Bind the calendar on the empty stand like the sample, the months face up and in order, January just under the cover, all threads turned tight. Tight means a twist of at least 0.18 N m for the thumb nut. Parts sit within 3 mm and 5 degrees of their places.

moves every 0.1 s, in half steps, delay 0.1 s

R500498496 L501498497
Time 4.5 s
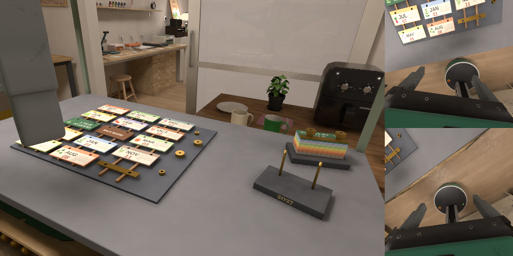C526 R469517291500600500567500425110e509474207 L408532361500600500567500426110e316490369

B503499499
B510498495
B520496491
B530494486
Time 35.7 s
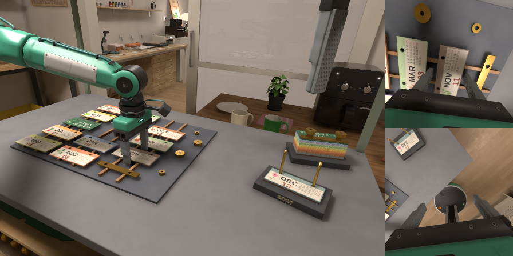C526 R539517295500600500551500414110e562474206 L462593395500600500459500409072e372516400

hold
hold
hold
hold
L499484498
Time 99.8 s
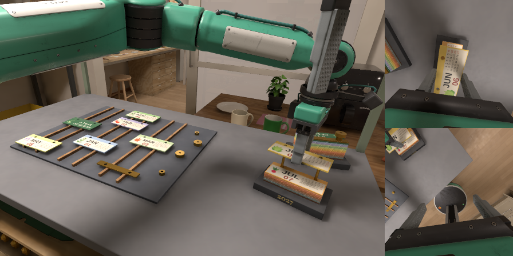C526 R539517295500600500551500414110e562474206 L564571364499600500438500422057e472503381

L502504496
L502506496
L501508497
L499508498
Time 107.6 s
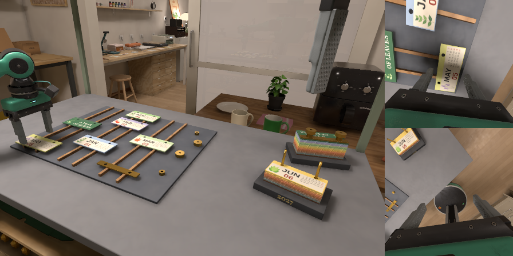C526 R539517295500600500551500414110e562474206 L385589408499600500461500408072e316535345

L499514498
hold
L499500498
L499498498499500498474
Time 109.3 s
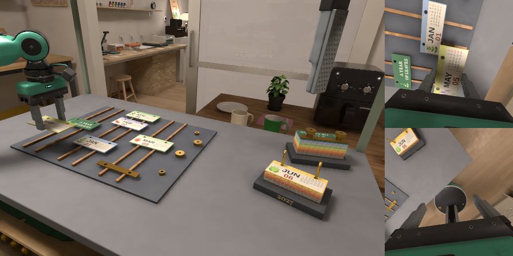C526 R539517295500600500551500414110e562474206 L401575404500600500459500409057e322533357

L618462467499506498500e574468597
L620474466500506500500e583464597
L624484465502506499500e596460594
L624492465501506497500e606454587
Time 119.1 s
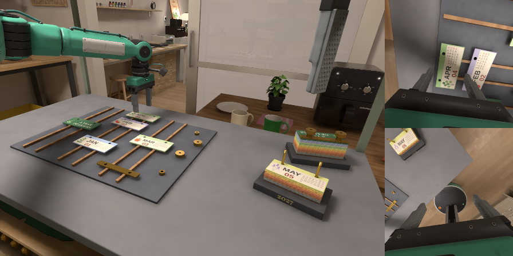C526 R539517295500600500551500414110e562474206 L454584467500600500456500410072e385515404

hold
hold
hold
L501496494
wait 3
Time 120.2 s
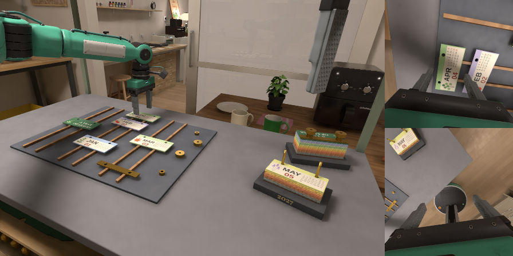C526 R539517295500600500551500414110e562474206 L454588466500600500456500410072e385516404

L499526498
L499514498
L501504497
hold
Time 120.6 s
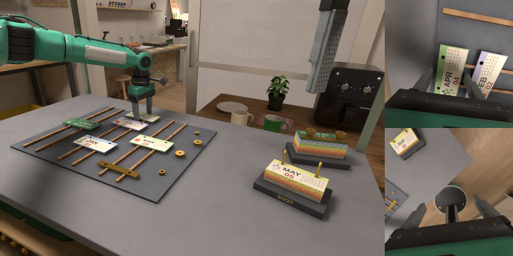C526 R539517295500600500551500414110e562474206 L454593467500600500456500410072e386517404

hold
L499498498500498500474
hold
L498496497500500500500
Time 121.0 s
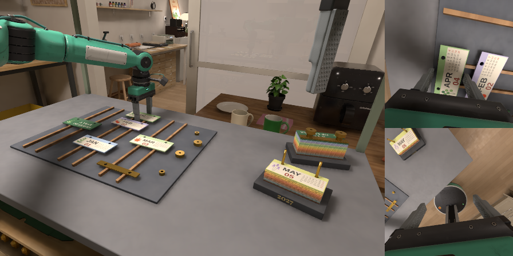C526 R539517295500600500551500414110e562474206 L454593467500600500456500410069e386517405

hold
hold
hold
L501484497
Re500502504 L502466496e503486501
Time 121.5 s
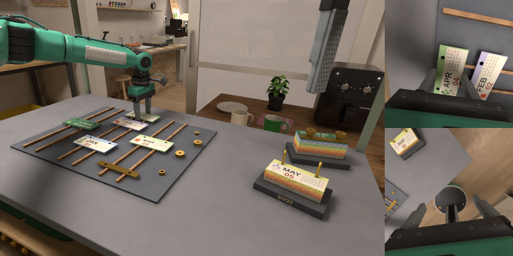C526 R539517295500600500551500414110e562474206 L454593467500600500456500410057e386517404

L514446484
L528430469500502500500
L549428446500504500500
L569432429500504500500
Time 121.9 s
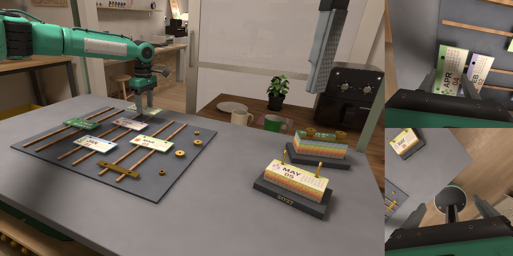C526 R539517295500600500551500414110e562474206 L457583464500600500456500410057e385514404

L580440420500504500500
L585448417500504500500e544476506
L587460416500506500500
L587470413498506501500
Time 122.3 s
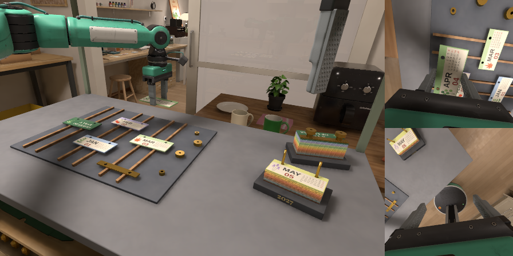C526 R539517295500600500551500414110e562474206 L475570448500600501453501412057e391510405

L588484410498506501500
L590492409500506500500e569488502
L590496409499506498500e577484499
L591496411499506498500
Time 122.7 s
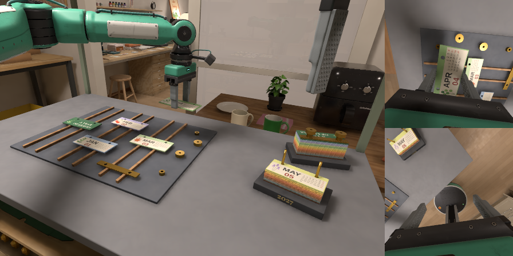C526 R539517295500600500551500414110e562474206 L495566429499600500449500414057e404507406

L591498411500506500500
L590498409500506500500
L590496409e593490483
L591496411499504498500e594490477
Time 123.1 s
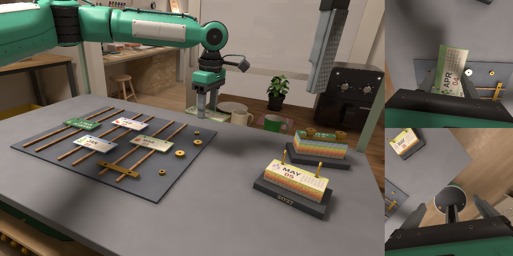C526 R539517295500600500551500414110e561474206 L515566410499600500445500416057e422506405

L591496411501506497500e600494471
L591498411502506499500e598498465
L590498409500506500500e603500457
L588498410500506500500e602502451
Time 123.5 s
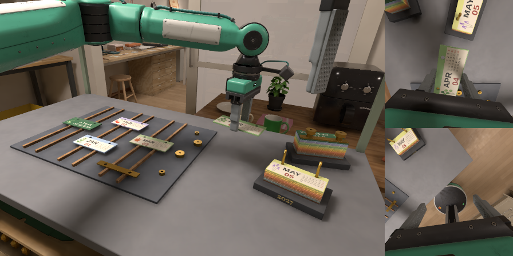C526 R539517295500600500551500414110e562474206 L536566390500600500442500418057e443504399

L587496413500506500500e597502445
L585498417e594506439
L569504429501504497500e580510446
L552510447501504497500e560512456
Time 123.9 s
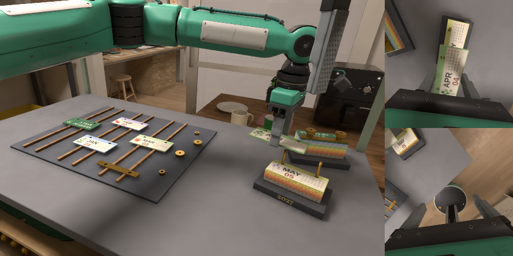C526 R539517295500600500551500414110e562474206 L556566372499600500439499421057e464504388

L529518470
L510522486
L501516497
hold
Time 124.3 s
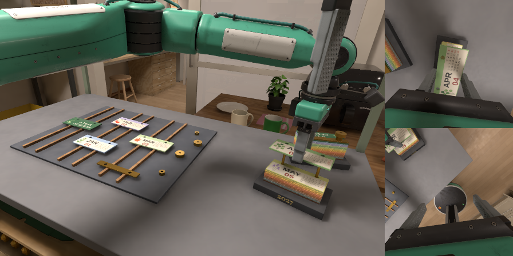C526 R539517295500600500551500414110e562474206 L564570364500600500438500422057e472506382

hold
hold
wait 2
L496498500
hold
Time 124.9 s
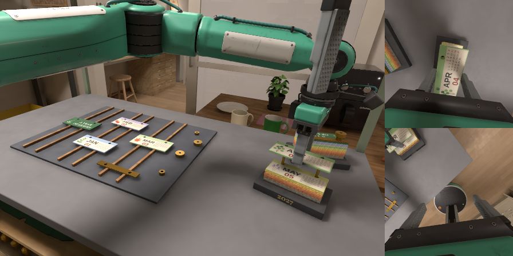C526 R539517295500600500551500414110e562474206 L564571364500600500438500422057e472507382

L496498500
hold
hold
L499498498
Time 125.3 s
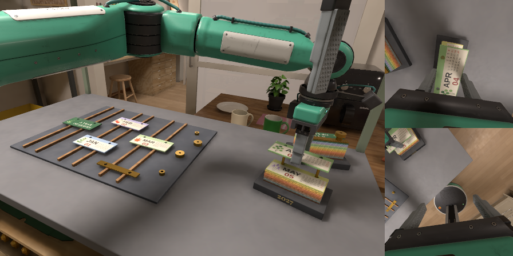C526 R539517295500600500551500414110e562474206 L564571364500600500438500422057e472507382

L501500497
L501502497
L501504497
L501506497
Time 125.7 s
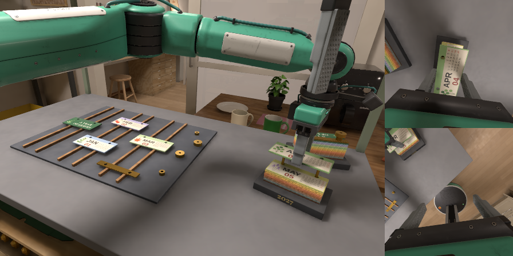C526 R539517295500600500551500414110e562474206 L564572364500600500438500422057e472507382

L499508498
L497508499
L497508499
L499508498
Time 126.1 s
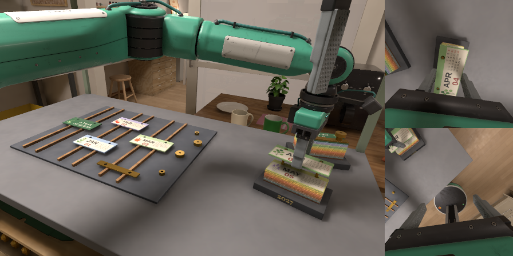C526 R539517295500600500551500414110e562474206 L564574364500600500438500422057e473508382

L499508498
L497506499
L497502499
hold
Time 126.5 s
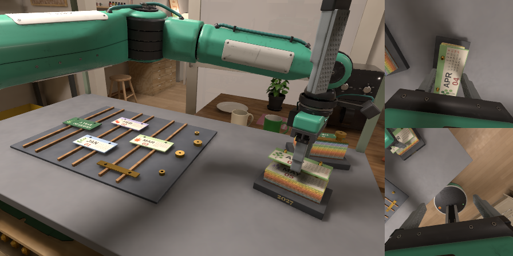C526 R539517295500600500551500414110e562474206 L564576364500600500438500422057e473509382

hold
L499508498
L499520498
L497528499
L497528499
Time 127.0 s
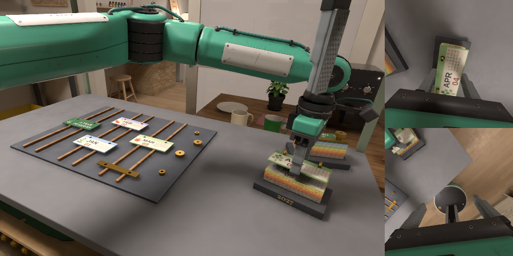C526 R539517295500600500551500414110e562474206 L565578364500600500438500422057e473511382

L497520499
L499508498500500500515e507502493
hold
hold
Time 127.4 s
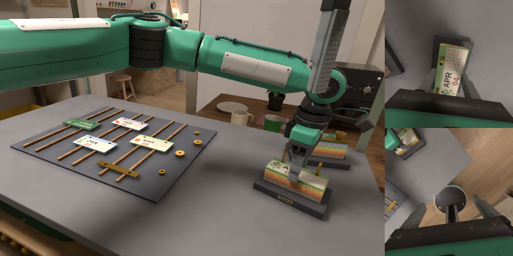C526 R539517295500600500551500414110e562474206 L564583364500600500438500422067e473513382

hold
hold
hold
L497484499
L496468500
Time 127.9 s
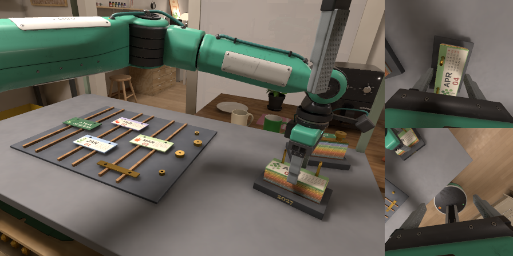C526 R539517295500600500551500414110e562474206 L565583364500600500438500422072e473512381

L489444502
L477428509
L452434525500496500500e461466529
L424456537500494500500e434470545
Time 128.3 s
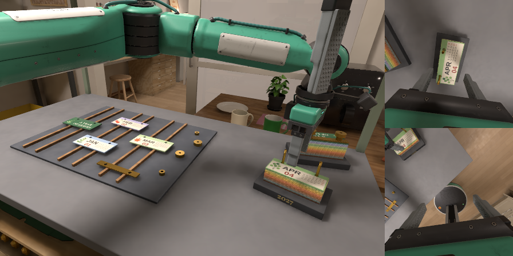C526 R539517295500600500551500414110e562474206 L561570366500600500438500422072e470507383

L404476550500492500500
L392490557500492500500
L389498559498492501500
L388500558498492501500e394498545
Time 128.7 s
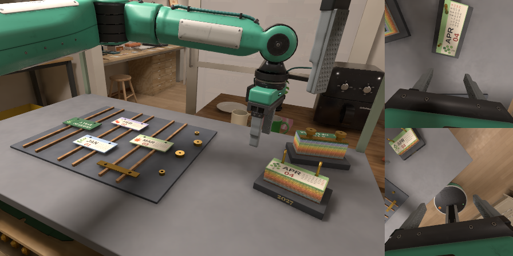C526 R539517295500600500551500414110e562474206 L540566377501600500443500418072e451503395

L388500558501492502500
L389500557501490502500
L389504557500490500500
L389510557500490500500
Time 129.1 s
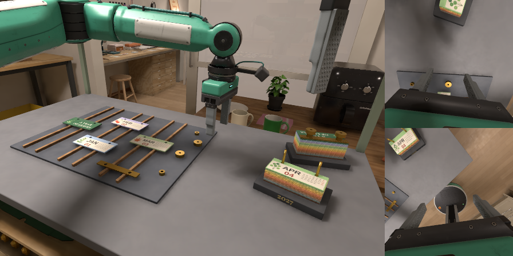C526 R539517295500600500551500414110e562474206 L515567390500600500449500414072e426503404

L392520557501492502500e393518510
L394530556499492503500e401520503
L396538552498492501500e404522496
L401546549500494500500
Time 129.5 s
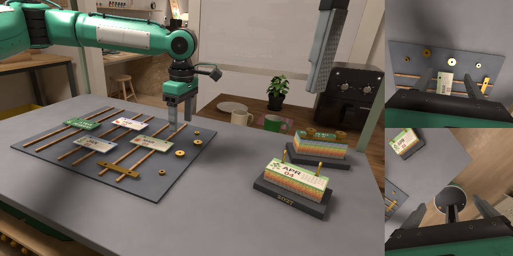C526 R539517295500600500551500414110e562474206 L494571401500600500454500411072e401508406

L414548544501494502500
L428544535501494502500
L451532523
L469518514
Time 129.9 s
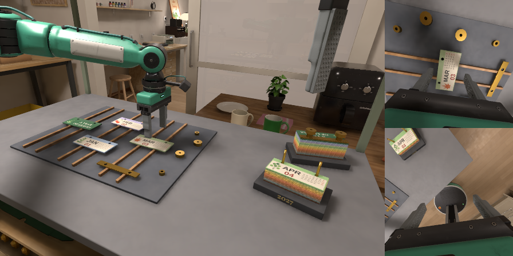C526 R539517295500600500551500414110e561474206 L473583412500600500458500409072e382513403

L486506504
L497500499500498500500
hold
hold
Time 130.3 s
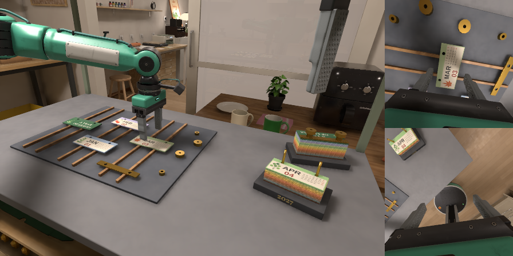C526 R539517295500600500551500414110e562474206 L471585413500600500459500409072e379515402

hold
hold
L500496496
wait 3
L501508497
L501520497
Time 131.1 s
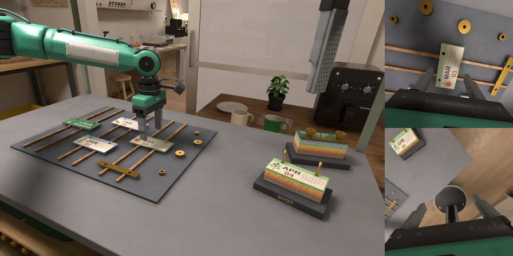C526 R539517295500600500551500414110e562474206 L471584413500600500459500409072e379515403

L501530497
L500534500
L500526500
L501516497
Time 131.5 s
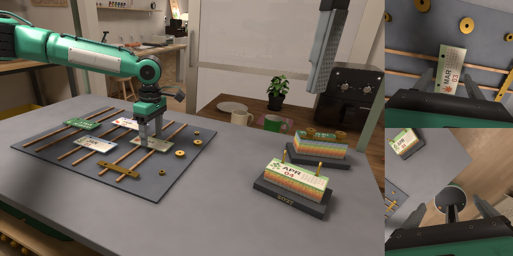C526 R539517295500600500551500414110e562474206 L471591413500600500459500409072e380516403

hold
hold
L498496497500500500474
hold
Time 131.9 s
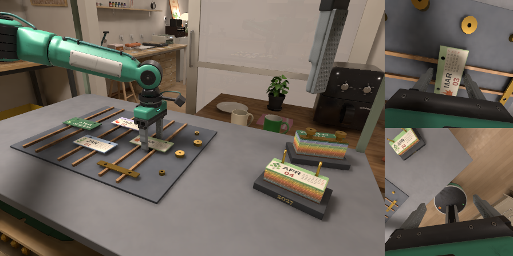C526 R539517295500600500551500414110e562474206 L471593413500600500459500409072e381516403

L499498498
hold
hold
hold
L499484498
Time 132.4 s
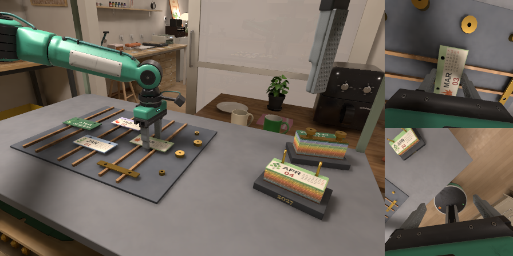C526 R539517295500600500551500414110e562474206 L471593413500600500459500409057e380516403

L502468496
L514448489502502499500e515484502
L531434478
L560430463500504500500
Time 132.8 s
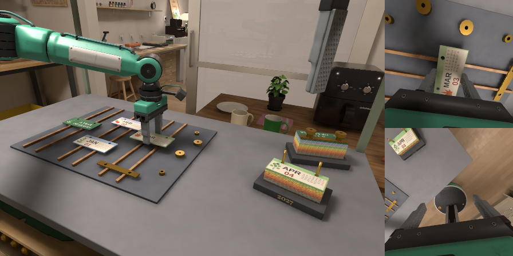C526 R539517295500600500551500414110e562474206 L472589413500600500459500409057e381515403

L583434451500508500500
L594442447501508502500
L597450445500506500500e607470506
L602458441500508500500e609472501
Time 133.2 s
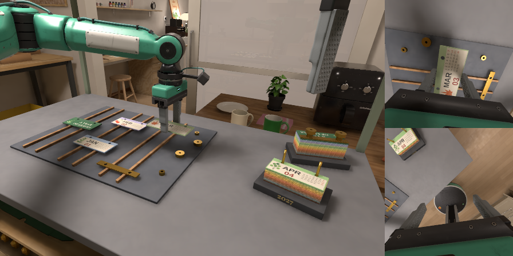C526 R539517295500600500551500414110e562474206 L489573404500600500454500411057e396510406

L604468440500508500500e612476494
L608482438500508500500e616480487
L608490438501510497500e617486480
L607496437499510498500
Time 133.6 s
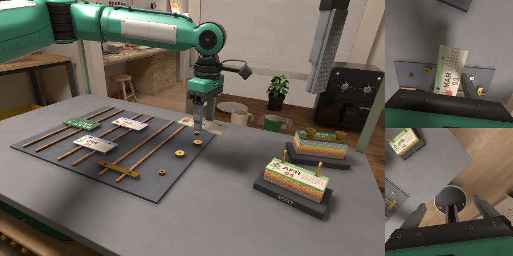C526 R539517295500600500551500414110e562474206 L510567393499600500450500413057e421504405

L608498438500508500500
L608498438502508499500
L608498438501508497500e612502449
L604498440501508497500e610500442
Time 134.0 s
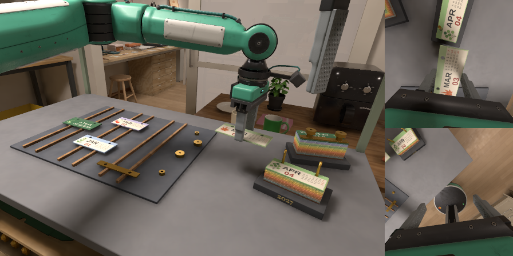C526 R539517295500600500551500414110e562474206 L537566378499600500443499418057e446503398

L599498443502508499500e604506436
L581502452502508499500e586514442
L561510465499506498500e565516453
L533518482e540514470
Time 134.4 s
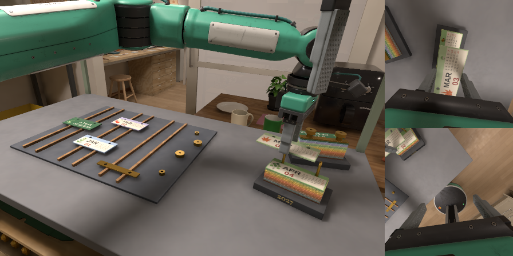C526 R539517295500600500551500414110e561474206 L559567366499600500438500421057e468504385

L512522493
L502514499
L498504501
hold
